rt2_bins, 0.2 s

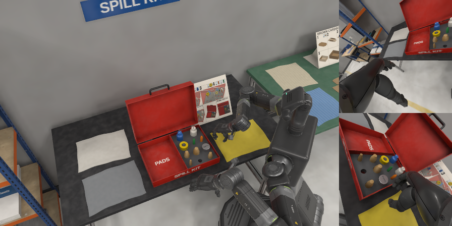R 360 -55 150, 2 -4 -100, 100 -6 3, 36, tips 15 21 124, 23 72 125, 6 73 126, -10 41 66, -21 39 60. L 269 396 337, 0 0 -100, -100 0 0, 96, tips 15 12 123, 21 -106 124, 4 -106 125, -13 -107 122, -28 -104 102. Base. Camera 63 1004 1484, 36 -60 -71, -88 -47 -5

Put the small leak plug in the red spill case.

0 128 128 128 128 128 128 159 128 128 128 128 128 128 128 128 128 128 128 128 128 128 128 128 128 128 128 128 128 0 128 128 128 128 128 128 128 128 128 128 128 128 128 128 128 122 141 104
